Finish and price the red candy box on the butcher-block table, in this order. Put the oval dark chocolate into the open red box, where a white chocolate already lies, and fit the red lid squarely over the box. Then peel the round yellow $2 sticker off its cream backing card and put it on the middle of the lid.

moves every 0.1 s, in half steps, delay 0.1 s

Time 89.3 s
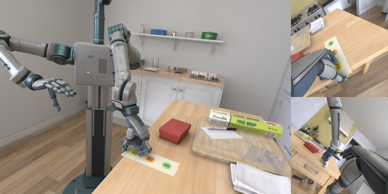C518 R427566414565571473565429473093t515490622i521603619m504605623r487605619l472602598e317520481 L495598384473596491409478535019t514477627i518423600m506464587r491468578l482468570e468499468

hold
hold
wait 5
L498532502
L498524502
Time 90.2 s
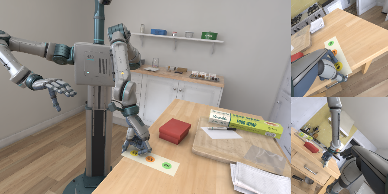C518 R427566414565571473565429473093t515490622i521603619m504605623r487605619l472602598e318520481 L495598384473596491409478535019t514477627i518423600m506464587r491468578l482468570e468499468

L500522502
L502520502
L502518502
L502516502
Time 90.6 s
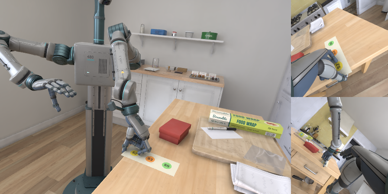C518 R427566414565571473565429473093t515490622i521603619m504605623r487605619l472602598e317520481 L495597384473596492409477535018t514475627i518421603m506464587r491468578l482468570e468499469

L502514502
hold
L504514501t504472494
L504512501t502471493
Lt501470493
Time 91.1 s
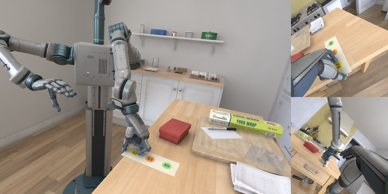C518 R427566414565571473565429473093t515490622i521603619m504605623r487605619l472602598e318520481 L495596385472596492409476535017t514473628i518419604m506464587r491468578l482468570e469498469

L504512501t500470492
hold
L506512501
hold
Lt505472493
Lt503472493
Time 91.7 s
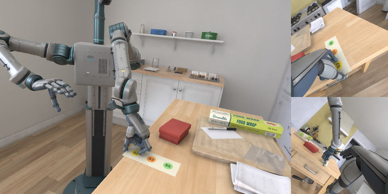C518 R427566414565571473566429473093t515490622i521603619m504605623r487605619l472602598e318520481 L495596385472596492409476534015t511470627i517418605m506463587r491468578l482468570e469498469

Lt501471492
L502518500t500471492
L502520500t500471491
L500522500
L500524500t502470492
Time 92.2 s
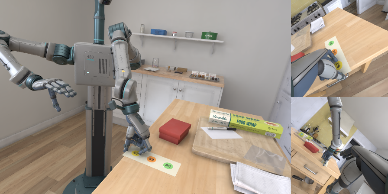C518 R427566414565571473566429473093t515490622i521603619m504605623r487605619l472602598e317520481 L495596385472596492409477534015t511471627i517418604m506463588r491468578l482468570e469498469

Lt504471492
L496524503t505471491
L494526503
L494526503
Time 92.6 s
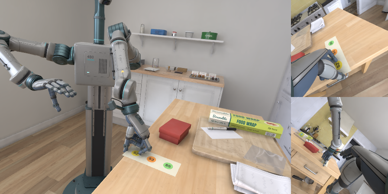C518 R427566414565571473566429473093t515490622i521603619m504605623r487605619l472602598e317520481 L495596385473596492409477534015t511470627i517417604m506463588r491468578l482468570e468498469

L493526505
L493528505t504472491
L491528505t504472491
L489528506
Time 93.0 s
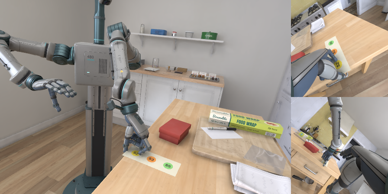C518 R427566414565571473566429473093t515490622i521603619m504605623r487605619l472602598e317520481 L494596385473596491409478534014t512468627i517415604m506463587r491468578l482468570e467498469

L489528506t504472491
L492522503i499500503
L496520501t501483494i499493504e515502494
L496522503i498491504
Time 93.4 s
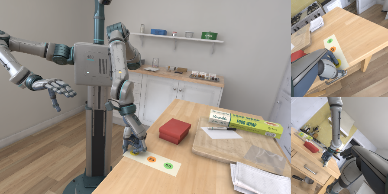C518 R427566414565571473565429473093t515490622i521603619m504605623r487605619l472602598e317520481 L492597386473596492409477534000t516458625i518429602m506461588r491468578l482468570e467498469

L496522503t500485494i498490504
Lt499486495i498489505
Lt498488496i498489505
Lt497490497i498488505
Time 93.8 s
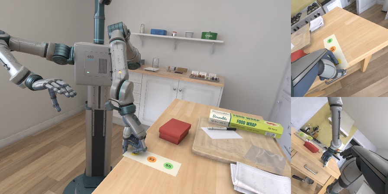C518 R427566414565571473566429473093t515490622i521603619m504605623r487605619l472602598e317519481 L492598386472596492409477534000t517457624i518428601m506461589r491468578l482468570e467498469

Lt506485495i499500500m500501500
Lt513527503i500499500m500501500
Lt512532502i500500501m500501500
Lt512537500
Lt499536495i499496503m500499500
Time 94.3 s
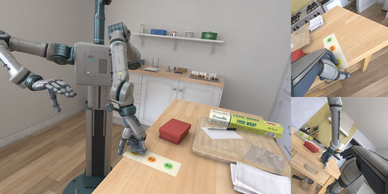C518 R427566414565571473566429473093t515490622i521603619m504605623r487605619l472602598e317520481 L492599386472596493409476534012t527473627i519432598m506462589r491468578l482468570e468498469

Lt490529495
Lt487522495
Lt491512496
Li499496504
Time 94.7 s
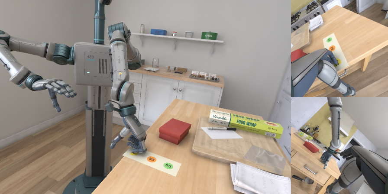C518 R427566414565571473566429473093t515490622i521603619m504605623r487605619l472602598e318519481 L492599386472596493409476534052t520513622i519432597m506461589r491468578l482468570e468498469

hold
hold
L498502498
L496502501
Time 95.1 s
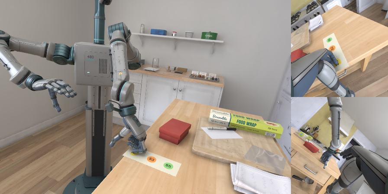C518 R427566414565571473566429473093t515490622i521603619m504605623r487605619l472602598e317519481 L492599386471596493409475534055t518516620i519432598m506461589r491468578l482468570e468498469

L498502500e512494500
L498498500e516492500
L500494500e514492502
L500492500e512494502
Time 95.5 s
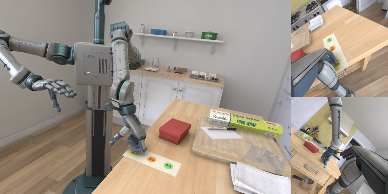C518 R427566413565571473566430473093t515490622i521603619m504605623r487605619l472602598e317519481 L492598386471595493409475534057t518517620i518429601m506461589r491468578l482468570e470497469

L508492497e516496500
L513494492t499499500e520498497
L517498489t498498501
L521500491t498497501
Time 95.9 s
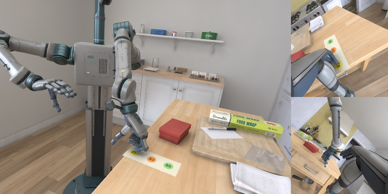C518 R427566413565571473566430473093t515490622i521603619m504605623r487605619l472602598e318519481 L494596385471595493409475534057t517516620i518428601m506461589r491468578l482468570e473496469

L517500493t499497501
L511500494t499497501
hold
hold
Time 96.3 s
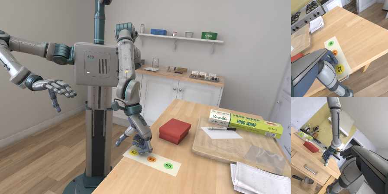C518 R427566413565571473566430473093t515490622i521603619m504605623r487605619l472602598e317520481 L497596384471595494409474534053t516513621i518428601m506461589r491468578l482468570e476497468

L500500500
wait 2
L500504500
L502508498
L502510498
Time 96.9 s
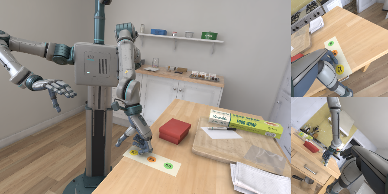C518 R427566413565571473566430473093t515490622i521603619m504605623r487605619l472602598e317519481 L497596384471595493409475534053t515512622i518428601m506461589r491468578l482468570e476497468

L500510500
hold
hold
hold
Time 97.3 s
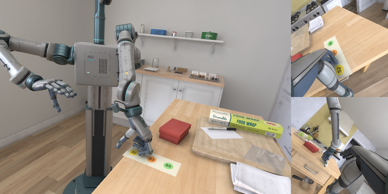C518 R427566413565571473566430473093t515490622i521603619m504605623r487605619l472602598e317519481 L497598383471595493409475534052t515512622i518429601m506461589r491468578l482468570e476498468

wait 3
L500506500
L500508500
L500510500
L498510500
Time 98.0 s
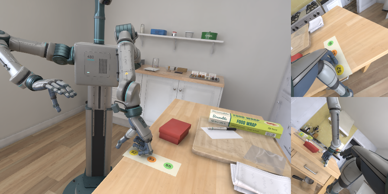C518 R427566413565571473566429473093t515490622i521603619m504605623r487605619l472602598e317520481 L497598383471595493409475534052t515512622i518429600m506461589r491468578l482468570e476498468

L496510503
L494510503
L493510505
L491510505
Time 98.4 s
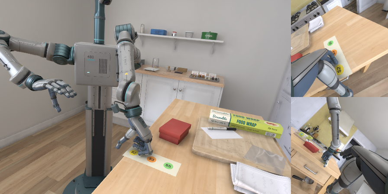C518 R427566414565571473566429473093t515490622i521603619m504605623r487605619l472602598e317520481 L497598384471596493409475534052t515512622i519430599m506461589r491468578l482468570e475498468

L491512505
L491512505
L491512505
L489514506
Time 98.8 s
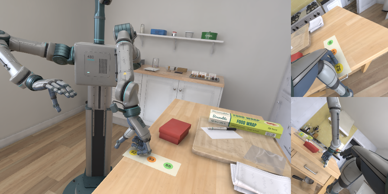C518 R427566414565571473566430473093t515490622i521603619m504605623r487605619l472602598e317520481 L496598384471596492409476534052t515512622i519429599m506461589r491468578l482468570e474497468

L489514506
L487514508
L491512505
hold
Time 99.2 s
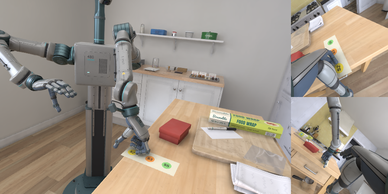C518 R427566414565571473566429473093t515490622i521603619m504605623r487605619l472602598e317520481 L495598385472596492409476534052t515512622i519430599m506461589r491468578l482468570e473497468

hold
hold
L494516503
L494520503
L494524503
